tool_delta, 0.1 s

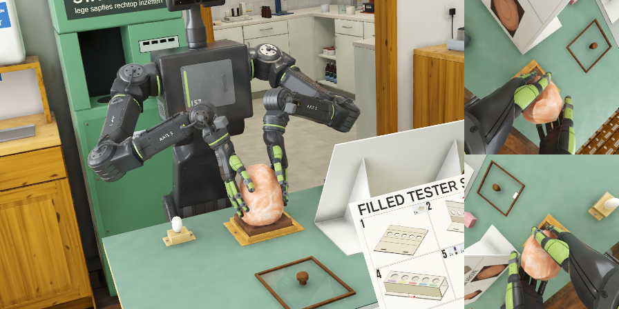R 19 537 1357, 86 50 14, -40 81 -43, 42, tips 69 88 87, 35 136 104, 7 153 103, -24 142 101, -45 102 101. L 7 535 1352, -75 49 -43, -58 -81 8, 43, tips 69 -88 87, 34 -139 102, 7 -152 103, -23 -142 101, -45 -104 101. Base. Camera 676, -3 32 95, 99 10 0

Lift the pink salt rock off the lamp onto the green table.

R499487517507500500485t497503499i496489509m499487512r503488510l499507496 L498512517493500500489t500500500i499497496m499505505r501503504l498492493 B500500500
